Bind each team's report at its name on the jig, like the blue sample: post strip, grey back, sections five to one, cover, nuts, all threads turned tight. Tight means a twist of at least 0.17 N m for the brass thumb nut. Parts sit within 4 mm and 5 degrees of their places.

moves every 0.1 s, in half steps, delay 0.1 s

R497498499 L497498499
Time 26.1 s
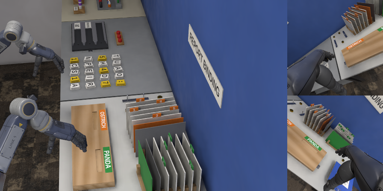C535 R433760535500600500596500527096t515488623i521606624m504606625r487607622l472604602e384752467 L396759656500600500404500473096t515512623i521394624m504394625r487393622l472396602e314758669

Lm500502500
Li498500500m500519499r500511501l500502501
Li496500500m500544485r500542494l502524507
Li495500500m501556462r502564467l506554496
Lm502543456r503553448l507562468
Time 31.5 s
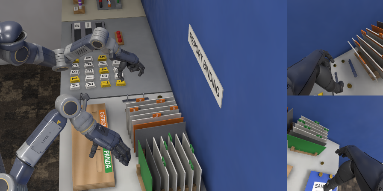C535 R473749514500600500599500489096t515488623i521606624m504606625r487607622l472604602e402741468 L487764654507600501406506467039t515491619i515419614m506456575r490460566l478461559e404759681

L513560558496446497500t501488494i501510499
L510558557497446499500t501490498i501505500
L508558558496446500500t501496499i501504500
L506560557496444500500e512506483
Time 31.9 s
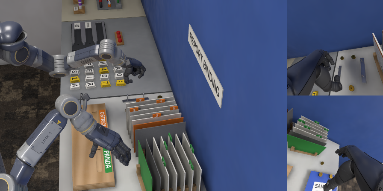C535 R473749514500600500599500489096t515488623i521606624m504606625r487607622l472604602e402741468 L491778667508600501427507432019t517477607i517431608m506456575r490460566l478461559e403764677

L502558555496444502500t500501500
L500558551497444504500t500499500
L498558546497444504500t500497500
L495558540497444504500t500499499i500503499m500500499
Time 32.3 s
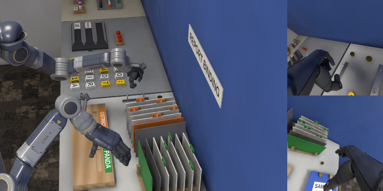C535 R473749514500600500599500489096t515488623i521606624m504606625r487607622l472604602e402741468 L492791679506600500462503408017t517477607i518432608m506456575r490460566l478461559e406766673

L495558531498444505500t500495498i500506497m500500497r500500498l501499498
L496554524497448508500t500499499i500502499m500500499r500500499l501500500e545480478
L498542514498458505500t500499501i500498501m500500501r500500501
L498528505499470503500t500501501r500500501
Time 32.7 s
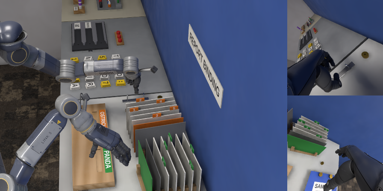C535 R473749514500600500599500489096t515488623i521606624m504606625r487607622l472604602e402741468 L491804686502600500503500400012t517473605i518436606m506456573r490460565l479461558e413764668

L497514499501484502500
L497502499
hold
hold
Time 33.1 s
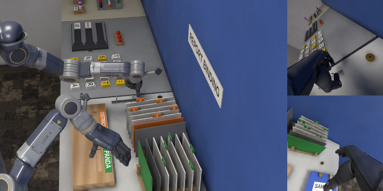C535 R473749514500600500599500489096t515488623i521606624m504606625r487607622l472604602e402741468 L491808687500600500517500402014t517474606i518433608m506456574r490460566l479461559e417762665

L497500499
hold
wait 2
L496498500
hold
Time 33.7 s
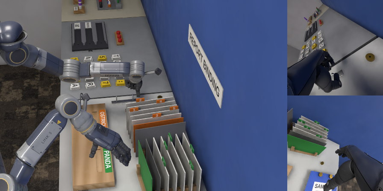C535 R473749514500600500599500489096t515488623i521606624m504606625r487607622l472604602e402741468 L491808687500600500517500401014t517474606i518433608m506456574r490460566l479461559e417763665

hold
hold
L497498479503504496500
L491498462505508493500
L461492475
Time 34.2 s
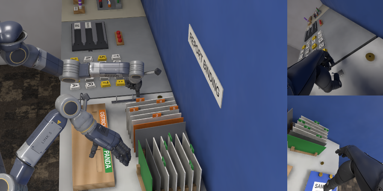C535 R473749514500600500599500489096t515488623i521606624m504606625r487607622l472604602e402741468 L491808685501600501516501401014t517474606i518433608m506456574r490460566l479461559e416764665

L435486498
L439494512495496503500
L459508516494492505500
L480510510495494504500
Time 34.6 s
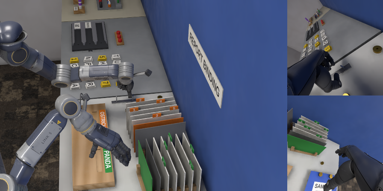C535 R473749514500600500599500489096t515488623i521606624m504606625r487607622l472604602e402741468 L481807683503600501515501401014t517474606i518433608m506456574r490460566l479461559e407770666

hold
hold
hold
hold
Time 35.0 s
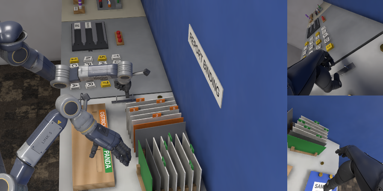C535 R473750514500600500599500489096t515488623i521606624m504606625r487607622l472604602e402741469 L479808684501600499517499401014t517474606i518433608m506456574r490460566l479461559e406771666

hold
L498498501
L498496501
hold
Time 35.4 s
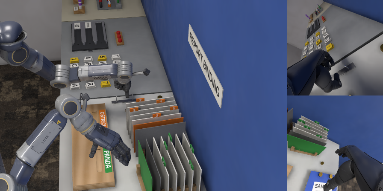C535 R473749514500600500599500489096t515488623i521606624m504606625r487607622l472604602e402741468 L479808685501600499517499401014t517474606i518433608m506456574r490460566l479461559e406771666

hold
hold
L497518499e501498502
L497536499501500502500
L498540501
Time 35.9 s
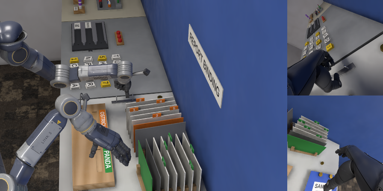C535 R473749514500600500599500489096t515488623i521606624m504606625r487607622l472604602e402741468 L479809685501600499517499401014t517474606i518433608m506456574r490460566l479461559e405771666

L497536499502502499500
L497532499
L496526500500500500500
L497518499
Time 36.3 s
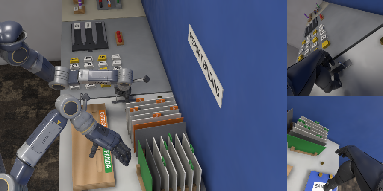C535 R473749514500600500599500489096t515488623i521606624m504606625r487607622l472604602e402741468 L478818685500600500516500401014t517474606i518433608m506456574r490460566l479461559e404773665

L500512500
L498506501
hold
Li499499501
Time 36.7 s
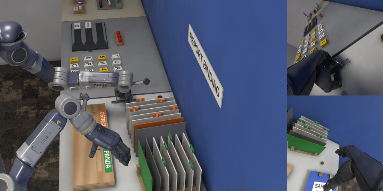C535 R473749514500600500599500489096t515488623i521606624m504606625r487607622l472604602e402741469 L478821685500600500517500401014t517474606i518433607m506456574r490460566l479461559e404773664

hold
Lt501496500i500503501
Li500504501
hold
Lt500497501i500504501
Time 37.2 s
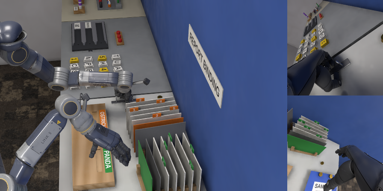C535 R473749514500600500599500489096t515488623i521606624m504606625r487607622l472604602e402741469 L478821685500600500517500401010t518471606i518436607m506456574r490460566l479461559e404773664

Li501504501
Lt500498500i501504500
Lt500501499i500501499
Lt500499498i500503498m500500498r500500498l500499499
Lm500500497r500500497l500500497
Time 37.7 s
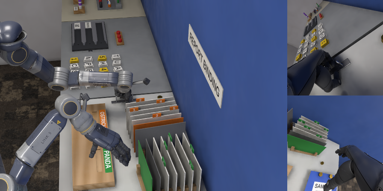C535 R473749514500600500599500489096t515488623i521606624m504606625r487607622l472604602e402741469 L478821685500600500517500401008t518470606i518438607m506456574r490460566l479461559e404773664

Lt500497499
Lt500496499i500504499m500500497r500500497l501500497
Li501505499m500500497r500500497
Lt500496498i501506498m500500497l501499498
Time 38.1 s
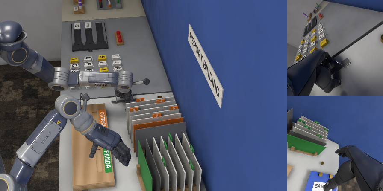C535 R473749514500600500599500489096t515488623i521606624m504606625r487607622l472604602e402741469 L479821685500600500517500401007t518469606i518438607m506456571r490460562l479461556e404773664

Lm500500497r500500497l500499498
L497500499
L497498499m500500497r500499497l500500498
L497494499
L497488499i501506498m500500497r500499498l500499498
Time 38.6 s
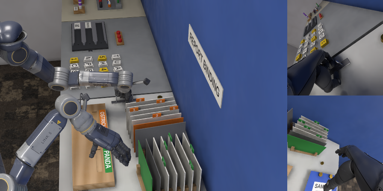C535 R473749514500600500599500489096t515488623i521606624m504606625r487607622l472604602e402741469 L478820685500600500517500401007t518469606i518438607m506456567r490460559l479460553e404773664

L497482499
L497480499
L498478501m500499498r500499499l500499499
L498476501
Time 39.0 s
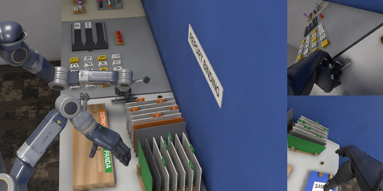C535 R473749514500600500599500489096t515488623i521606624m504606625r487607622l472604602e402741468 L478818685500600500517500401007t518469606i518438608m506456564r490459557l478459552e404773665

L498472501
L497466499r499499499
L497458499e509486514
L499454498
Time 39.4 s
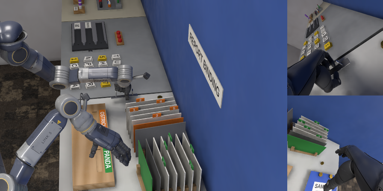C535 R473749514500600500599500489096t515488623i521606624m504606625r487607622l472604602e402741468 L478812685500600500517500401007t518469606i518438608m506455563r490458556l478458551e405772666

L503452501501504497500
L504454500500508496500
L498454501500502500500
L493456499499494503500
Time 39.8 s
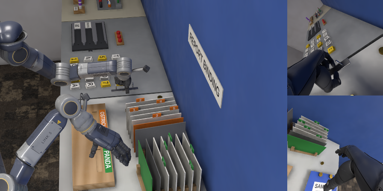C535 R473749514500600500599500489096t515488623i521606624m504606625r487607622l472604602e402741468 L479802685502600500514500401007t518469606i518438608m506455563r490458556l478458551e406769668

L495472498499494503500
L496490497
hold
hold
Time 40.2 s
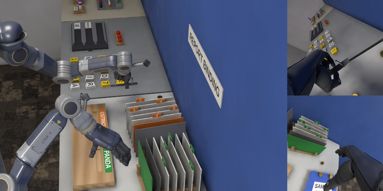C535 R473749514500600500599500489096t515488623i521606624m504606625r487607622l472604602e402741468 L478796685500600500517500401007t518469606i518438608m506455563r490458556l478458551e408767669

hold
R497492499e501494502 L497492499e502490504
R497482499e501484502 L497480499e502480504
R497470499e501470502 L498468501e503468501
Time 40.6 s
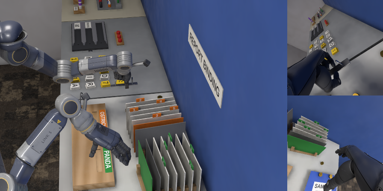C535 R473748514500600500599500489096t515488623i521606624m504606625r487607622l472604602e402741468 L478795684500600500517500401007t518469606i518438608m506455563r490458556l478458551e408766669

R497460499e501460502 L498460501e502460499
R497452499e503454501 L497450499e504454498
R497448499e505452502 L497446499e504454500
R498452501e505454502 L497450499e504456500
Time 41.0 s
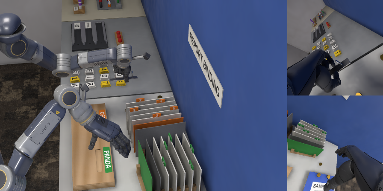C535 R473739514500600500599500489096t515488623i521606624m504606625r487607622l472604602e402732468 L478786685500600500517500401007t518469606i518438608m506455563r490458556l478458551e408758669

R498458501e503458501 L497458499e502458499
R497460499e501460502 L497460499e502458499
R496458500e501460502 L497458499e502458499
R496456500e501458502 L497456499e504458498
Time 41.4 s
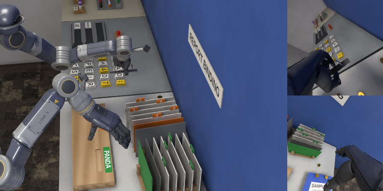C535 R473729514500600500599500489096t515488623i521606624m504606625r487607622l472604602e402723469 L478776685500600500517500401007t518469606i518438608m506455563r490458556l478458551e409749670

R497456499e503458501 L498456501e504456498
R497458499e501458502 L498456501e503456501
R497460499e500460500 L497458499e503456501
R497460499e500460500 L497458499e502458499
